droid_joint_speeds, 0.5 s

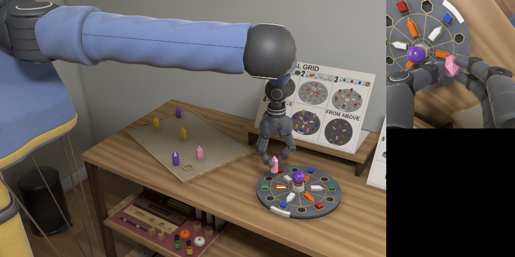R joints 87 69 -111 100 -68 -5 -15, 649 -564 152, -1 -1 -100, -72 70 0, 13, tips 0 -19 176, 15 16 178, -15 18 177. Torso joints 902. Base. Camera -412 -1238 981, 62 62 -48, 68 -73 -7

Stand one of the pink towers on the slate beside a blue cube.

[-0.16, 0.15, 0.00, -0.26, 0.17, 0.05, -0.13, 1.00, 0.000, 0.000, 0.000, 0.000, 0.000, 0.000, 0.000, 0.000, 0.000, 0.002, 0.000, 0.000, 0.000]
